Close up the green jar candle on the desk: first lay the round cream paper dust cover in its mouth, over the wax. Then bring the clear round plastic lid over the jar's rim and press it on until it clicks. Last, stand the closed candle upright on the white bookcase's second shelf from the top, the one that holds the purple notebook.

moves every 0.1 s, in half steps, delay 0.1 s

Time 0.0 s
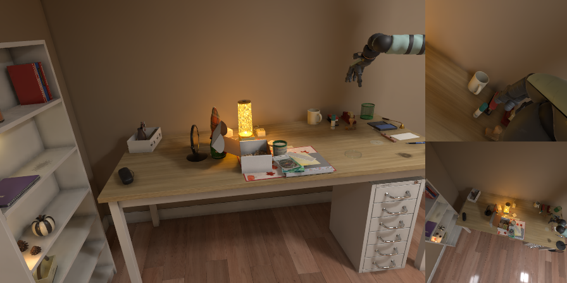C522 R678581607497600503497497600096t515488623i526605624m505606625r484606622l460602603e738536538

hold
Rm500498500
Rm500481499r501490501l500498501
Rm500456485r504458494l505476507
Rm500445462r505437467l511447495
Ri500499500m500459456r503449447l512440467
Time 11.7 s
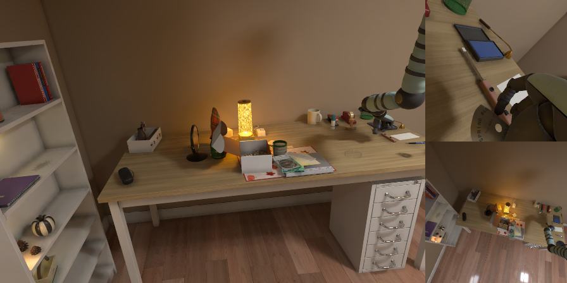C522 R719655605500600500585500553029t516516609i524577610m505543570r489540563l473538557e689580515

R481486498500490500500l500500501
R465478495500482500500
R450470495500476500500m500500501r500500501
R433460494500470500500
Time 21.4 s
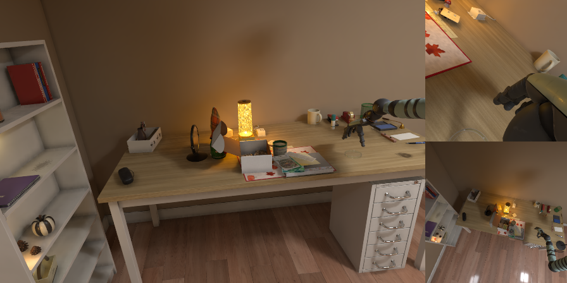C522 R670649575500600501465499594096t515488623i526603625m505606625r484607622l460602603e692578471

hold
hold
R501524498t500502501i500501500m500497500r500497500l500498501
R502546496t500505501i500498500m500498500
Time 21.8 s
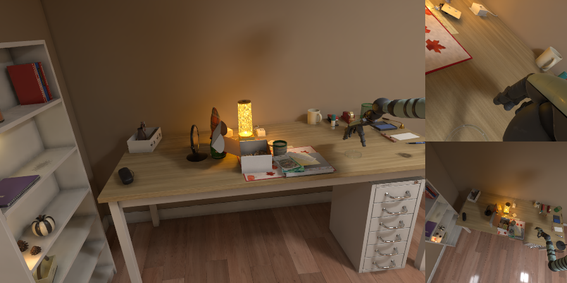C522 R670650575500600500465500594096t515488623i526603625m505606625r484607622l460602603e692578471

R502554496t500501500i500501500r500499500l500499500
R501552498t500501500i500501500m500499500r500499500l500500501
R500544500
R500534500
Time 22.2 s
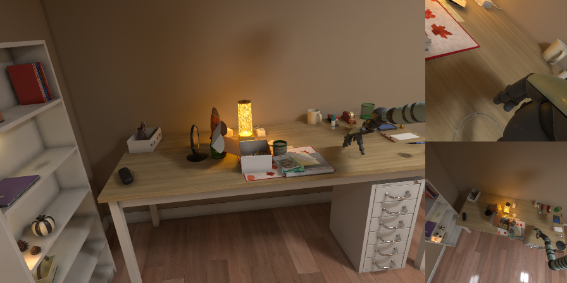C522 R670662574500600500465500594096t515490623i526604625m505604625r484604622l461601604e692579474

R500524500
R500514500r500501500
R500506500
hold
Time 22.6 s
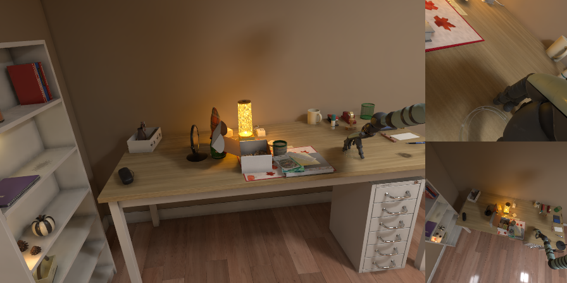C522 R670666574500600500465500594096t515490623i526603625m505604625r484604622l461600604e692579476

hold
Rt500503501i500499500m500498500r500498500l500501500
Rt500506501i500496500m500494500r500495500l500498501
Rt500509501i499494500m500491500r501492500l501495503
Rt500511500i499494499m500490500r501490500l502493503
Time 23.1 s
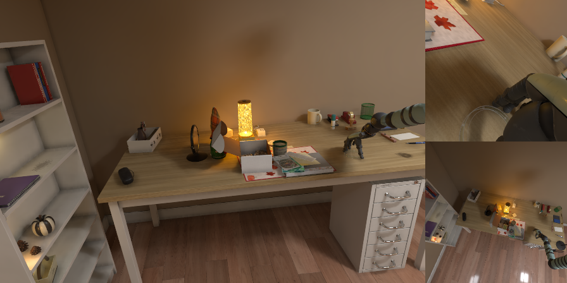C522 R670666574500600500465500594087t515495624i525597627m505598625r485599622l461599605e692579476

Rt500508500m500495500r501490500l501495503
Rt500499499i500500499m500499500r500495500l501494502
Rt500500501i500500501m500497500
Rt500510503i500495502m500495500
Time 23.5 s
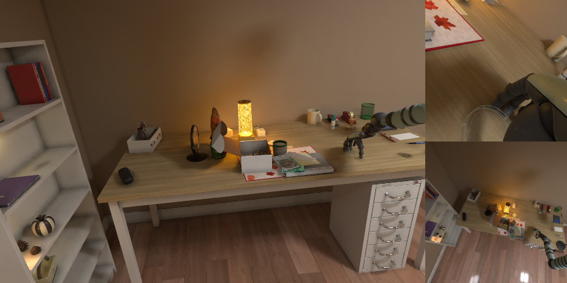C522 R670666574500600500465500594081t515499625i525594626m505595625r485591622l463592608e692579476

Rt501520503i499491502m500493500
hold
Rm500493500
Rt500516501i500491500m500492500
hold
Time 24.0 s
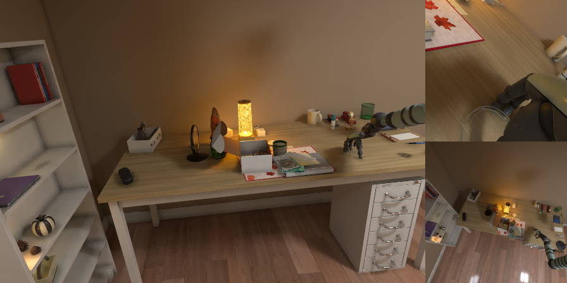C522 R670666574500600500465500594077t515502627i525593627m505594625r485591622l463590608e692579476

R500498500
R496486500
R488472501
R479450504
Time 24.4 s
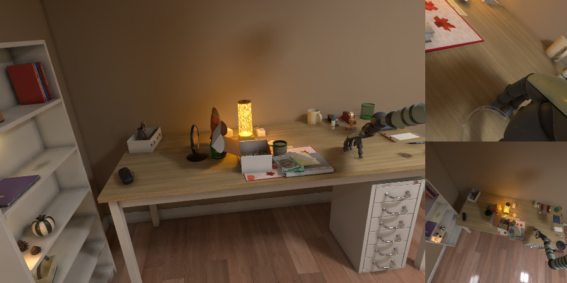C522 R670665574500600500465500594077t514501626i525593626m505594625r485591622l463590608e692579475

R467434505
R453426507503500503500t502517501m500491500r500499500l500499501
R441428509507500508500
R435434508515500511500
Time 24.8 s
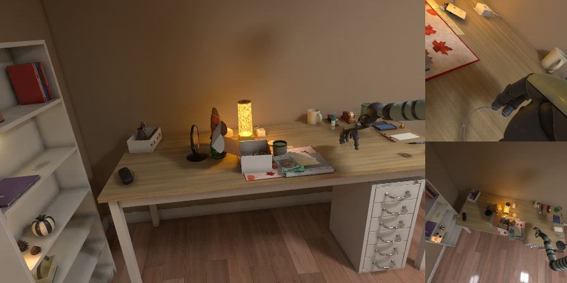C522 R663652575499600501465499594077t514501626i525593626m505594625r485591622l463590608e696578473

R433442507523500517500
R434452505528500521500
R438460505527500523500
R436466506527500523500
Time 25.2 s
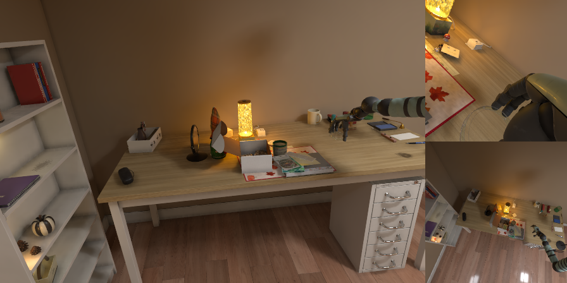C522 R646637577486597519467477591077t515501626i525593626m505594625r485590622l463589609e705577473

R431470508528500521500
R419476510524500520500
R409482512519500515500
R404490514
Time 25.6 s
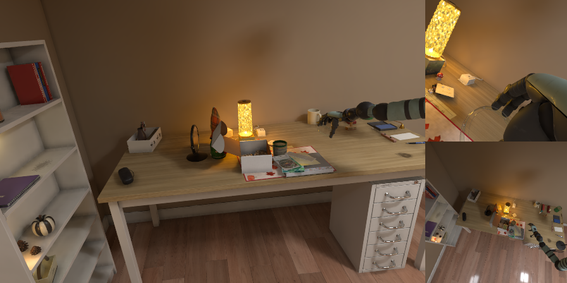C522 R632631579472590535471458586077t515501626i525593626m505594625r485590622l463589609e708578479

R401498515498500499500
R398502518488500492500
R398506518482500486500
R402508518478500481500
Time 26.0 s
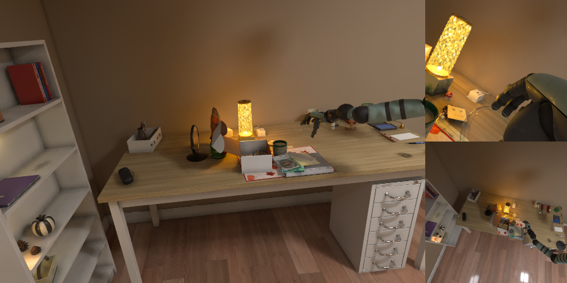C522 R610631583472589535472457586077t515501626i525593626m505593625r485590622l463589609e697581493

R407512517474500480500
R414516516472498479500
R423516516472498479500
R439516514476500480500i499490501
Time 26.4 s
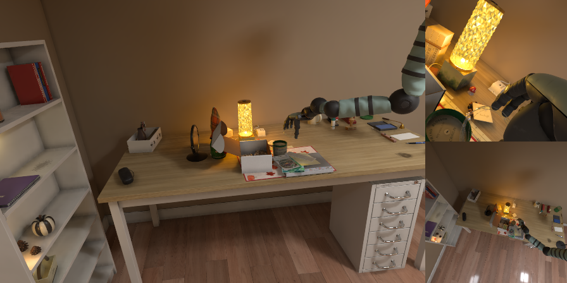C522 R587634586487598515466481592077t515501626i525593626m505593625r485590622l463589609e667578509

R451514511481500485500
R466514507485500489500
R478510505489500491500
R490504502
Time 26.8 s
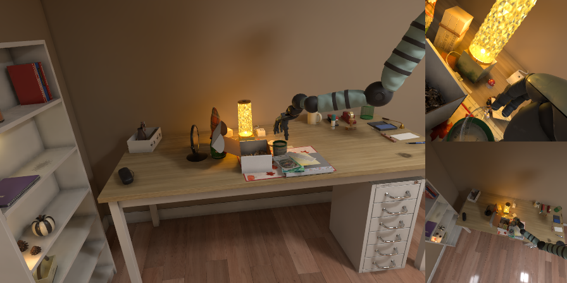C522 R578637587497600503465496594077t515501626i525592626m505593625r485590622l463589609e655573515

R497500501
hold
hold
R501520494509500504500
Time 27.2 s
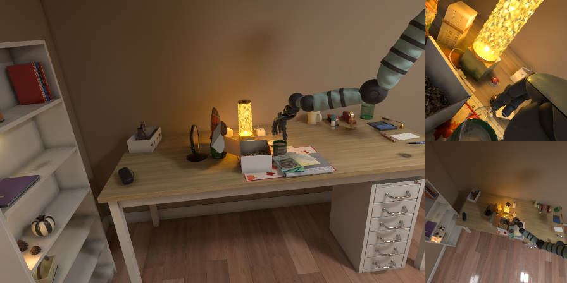C522 R577638588500600500465500594077t515501626i525592626m505593625r485590622l463589609e653571516

R503538488521500507500
R506536487521500507500
R500522496515500507500
R498512499507500503500
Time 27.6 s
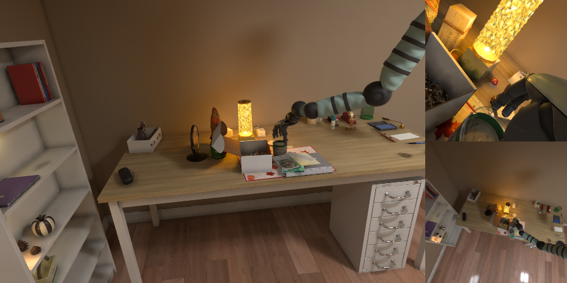C522 R578644586496599511465488593077t515501626i525592626m505593625r485590622l463589609e655573513

R501508498
R498504504
R499502506
R497500507498500499500
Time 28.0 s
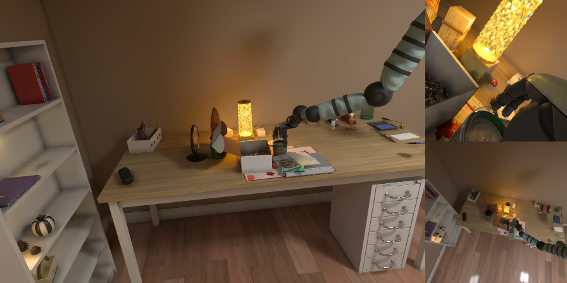C522 R577646586495599514465485593077t515501626i525592626m505593625r485590622l463589609e655573513

R498500505496500498500
R498500505492500499500
R500504504488500497500
R500506504487500494500
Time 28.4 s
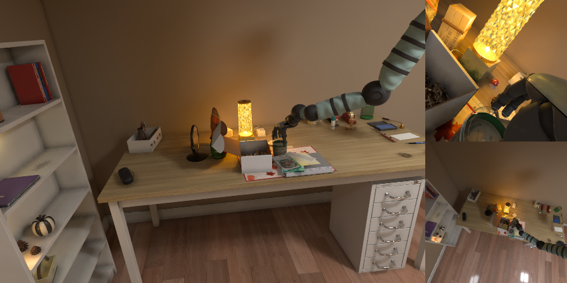C522 R577646587495599511465488593077t515501626i525592626m505593626r485590622l463589609e654572514

R499506502487500494500
R499506502489500495500
R500506500493500497500
R500502500496500498500
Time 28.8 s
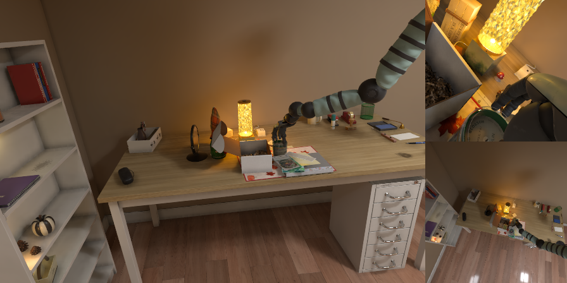C522 R577647588499600502465498594077t515501626i525592626m505593626r485590622l463589609e651570517

hold
R500500500
Rt500517501
hold
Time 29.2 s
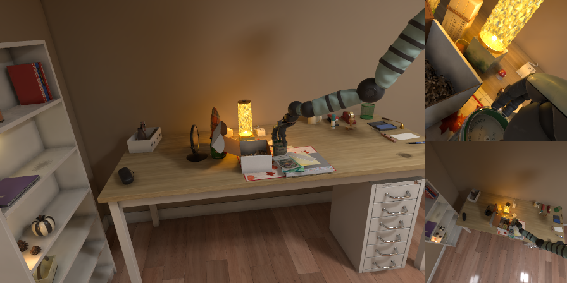C522 R577648588500600500465500594077t515501626i525592626m505593626r485590622l463589609e651570518

R501506498
R501512498
R503514497
R507518494
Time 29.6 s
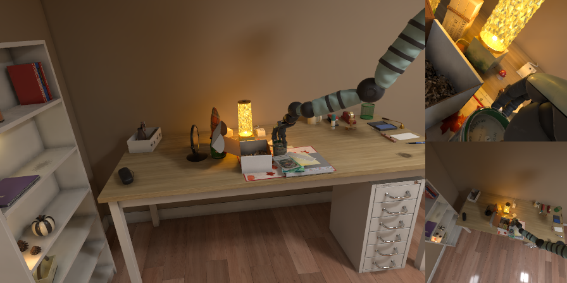C522 R577648588500600500465499594077t514501626i525592627m505593625r485590622l463589609e650570518

R509520495498500499500
R509518495
hold
hold
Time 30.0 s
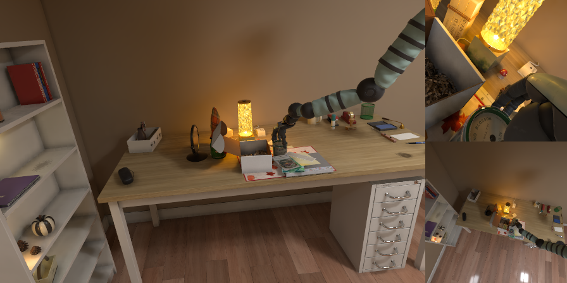C522 R577649588499600500465499594077t514500626i525592627m505593625r485590622l463589609e651570518

hold
R505506498t502517501
R503500499
R503500499
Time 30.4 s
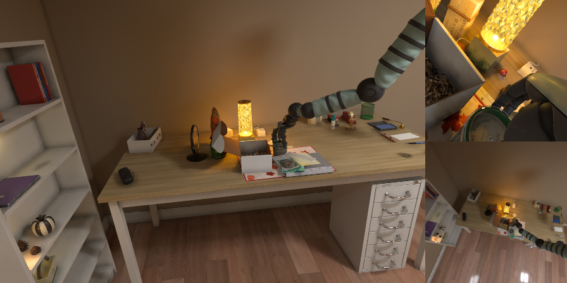C522 R577649588499600500465499594077t514500626i525592627m505593625r485590622l463589609e651570518

R502498501
R500498500
R500498500
hold
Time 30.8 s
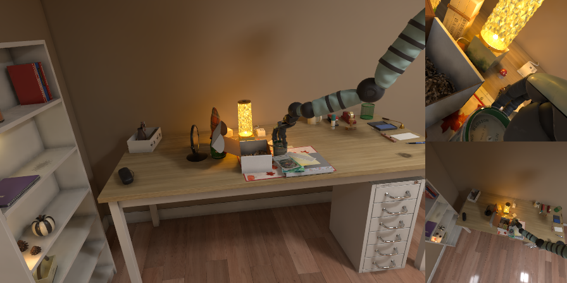C522 R577649587500600500465500594077t515501626i525592627m505593626r485590622l463589609e651570518

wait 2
R500500500t501508501i500495500m500496500
R500502500t500499500i500499500m500499500
Ri500501500m500501500r500501500l500501500
R502500501499500502500
R511502500499504517500t500501500i500501500m500501500r500502500l500502499
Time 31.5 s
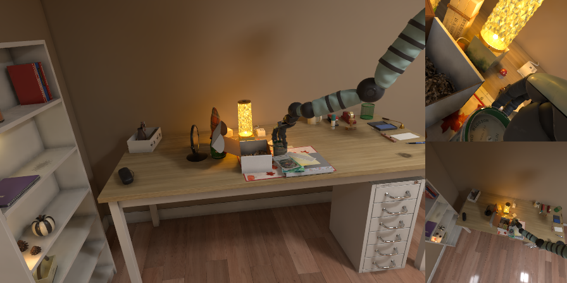C522 R577649588499600500465500594081t515498626i525593626m505594625r485590622l463589609e651570518

R519504502498506530500t500499500i500501500m500502500r500502500
R526506501497508536500t500496499i500505500m500505500r499506500l499506498
R522504501498508539500t500492498i501508499m500511500r499510500l498510496
R521506498498508539500t500491498i501508499m500510500r499509500l498508497
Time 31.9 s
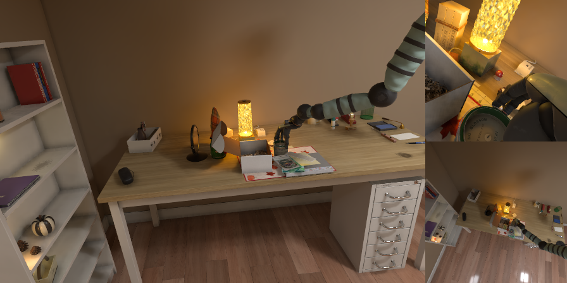C522 R580649588478598499470494595087t515496625i525598626m505598626r485595622l463591608e661575515

R515506500498508539500i501506499r499510500l498508496
R511508500498508539500l499506497
R509510500498508539500
R504512500498508539500i500501500
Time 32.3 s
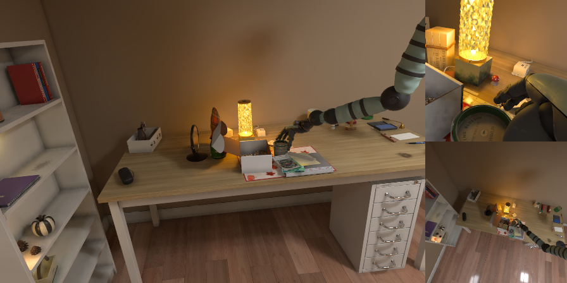C522 R582651588451587500479488597096t515488623i526604625m505606626r484607622l461600604e672578512

R503514499498508539500i500501500
R496514498499508537500
R494516499499508537500
R491516500499508537500
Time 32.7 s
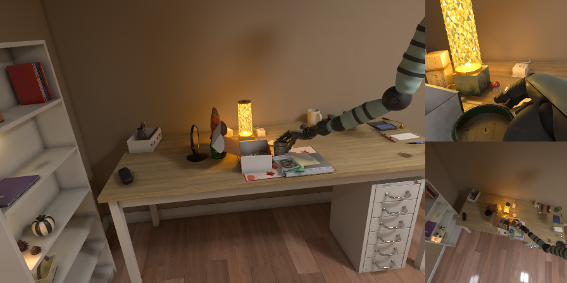C522 R581653587428570502488485598096t515488623i526606624m505606626r484607622l460602603e674579512

R493516501498508534500
R494510499499504522500
hold
R501502498499500502500
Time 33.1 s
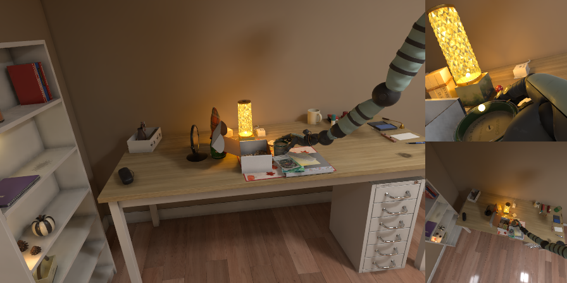C522 R579655588416554505495484599096t515488623i526606624m505606626r484607622l460602603e667576519

hold
R500500500
Rt501506501i500504498m500496499r500496500
Rt502518502i501509496m500484501r501489502
Rt502518502i501507497m500484501r502484503
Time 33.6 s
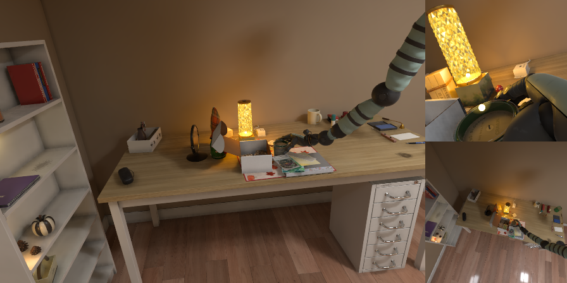C522 R579655588416553504496485599096t515489623i526606624m505605625r484606622l460602603e667576519

Rt502514500i501507497m500484500r501484502
Ri500503498m500485499r501487500
Rt501508499i500501500m500485499r501492499
Rt502511499i500499500m500485497r501494499
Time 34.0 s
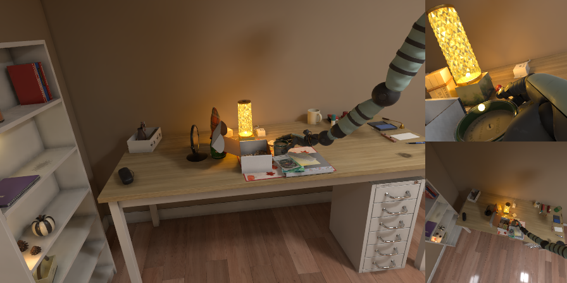C522 R579655587416554504495485599082t517504624i527614621m505589626r486587624l460602603e667576519

Rt502515500i500499501m500485498r500495498
Rt502519500r500494498
Rt502523500m500485498r501494498
Rt502525499r501492498
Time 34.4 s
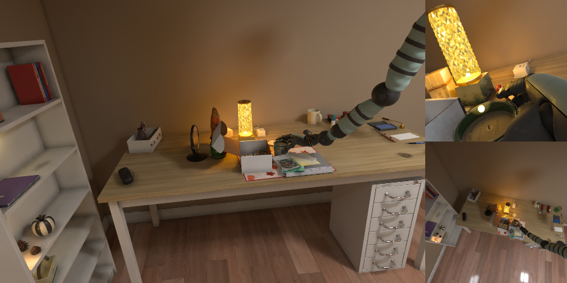C522 R579655587416554504495485599081t518503624i527613621m505586626r486582622l460602603e667576519

hold
hold
R500492500
R502480501
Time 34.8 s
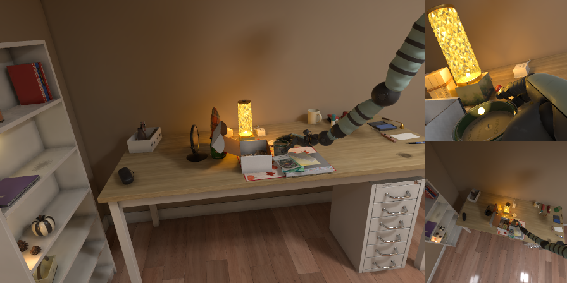C522 R579655587416554504495485599080t520504625i527612622m505587626r486580622l460602603e668576519

R504466502t498505500r500497500
R504452502t498509499r500495500
R506436501t499514499r501493500
R510424498t501522498r501493500
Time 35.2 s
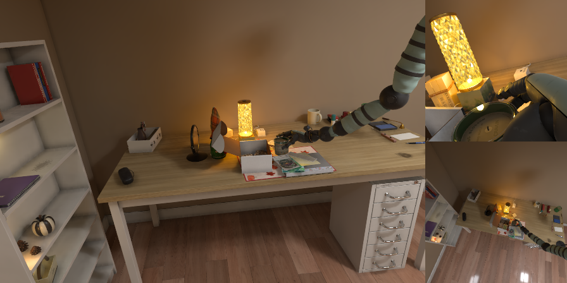C522 R580649588416554504495485599083t518501624i527612622m505584626r486579622l460602603e674578513

R511414494t502529497
R511406490t503535495r501493499
R507402485
R499402482
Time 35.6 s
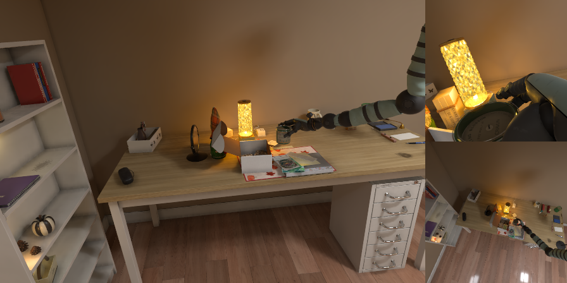C522 R583628586416554504496485599079t522506624i527612622m505587626r486580622l460602603e686581501

R494404475
R492406470502502501500
R487410461
R484414458
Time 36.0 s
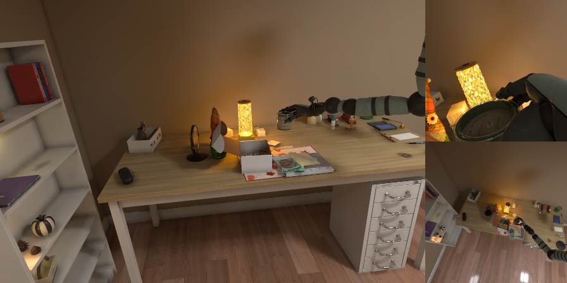C522 R582611580416554505496485599078t523507624i527612622m505589626r486581622l460602603e690581497

R483426460499502502500
R483440464
R484456471
R489468480502500501500
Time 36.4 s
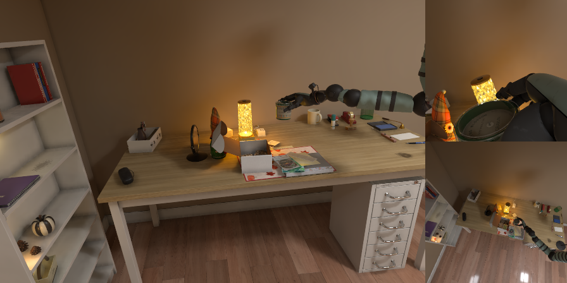C522 R579594572416554506498485599078t523507624i527612622m505589626r486581622l460602603e692581496

R493482490
hold
hold
hold
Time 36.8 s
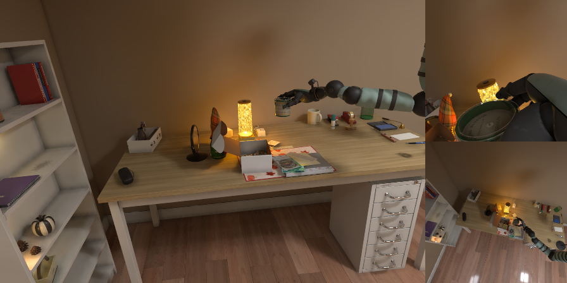C522 R577590569416554506498485599078t523507624i527612622m505589626r486581622l460602603e692581496

hold
B498501500
B495504500
B491507500
B486511500
